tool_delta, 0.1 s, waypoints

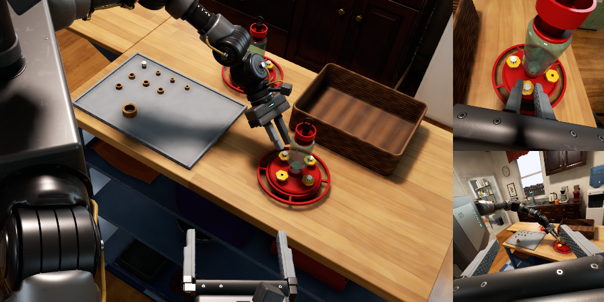R 58 609 387, -3 7 100, 100 1 3, 110. L 223 1017 955, 49 71 -51, -72 0 -69, 21. Camera 1985, 5 74 67, 100 -7 0

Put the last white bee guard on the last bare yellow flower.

R501499500500500500500 L468508454501500499503
